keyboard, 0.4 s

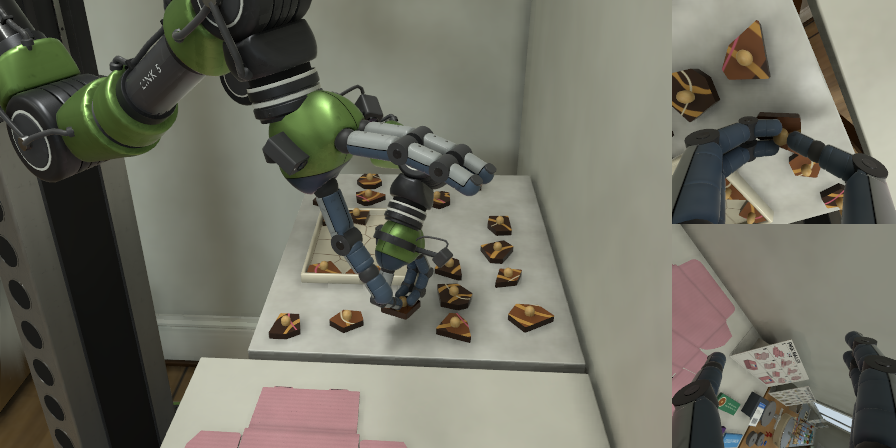R 53 270 482, 69 53 -49, 44 -85 -30, 126, tips 0 -75 146, 12 74 147, -12 74 147. L 75 641 917, 2 100 3, -66 3 -75, 5, tips 0 11 128, 12 -11 130, -12 -11 131. Base. Camera 687, -2 47 88, 100 4 0

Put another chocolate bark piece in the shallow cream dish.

L> a34 r2 w72 q34 x5 thumb 0 -2 0 index 0 1 0 middle 0 2 -1
